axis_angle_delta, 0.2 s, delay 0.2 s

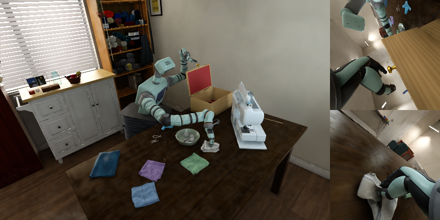R 696 -371 31, 3 -10 -99, 33 -94 10, 0, tips 13 29 105, 18 40 105, 7 41 105. L 404 336 413, 93 -8 -37, 4 99 -11, 22, tips 13 -15 104, 13 -63 105, 5 -37 62. Base. Camera 852 -1369 845, -38 80 -47, 92 39 -8

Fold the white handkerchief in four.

right position: 0.2 -0.6 -0.6; thumb: 0.3 3.1 -1.5; index: -0.3 -2.0 -1.1; middle: -0.2 -0.9 -0.5
left position: 0.0 0.0 0.0; gripper: 2.2; thumb: 0.0 0.0 0.0; index: 0.0 0.0 0.0; middle: 0.0 0.0 0.0
base: 0.0 0.0 0.0
